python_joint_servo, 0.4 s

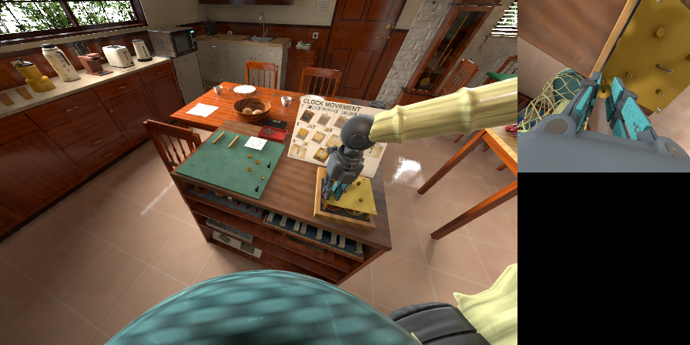R joints 163 51 14 140 -68 -58 -114, 466 -299 140, -1 0 -100, -19 -98 0, 20. Torso joints 607. Base. Camera 130 -10 607, 70 -8 -71, -11 -99 0
arm.servo_j([2.844, 0.887, 0.248, 2.448, -1.194, -1.017, -1.996])
arm.gripper.move(0.020)
torso.move(0.607)
base.move(0.000, 0.000, 0.000)

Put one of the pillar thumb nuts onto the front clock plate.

arm.servo_j([2.801, 0.906, 0.248, 2.453, -1.246, -0.999, -2.066])
arm.gripper.move(0.012)
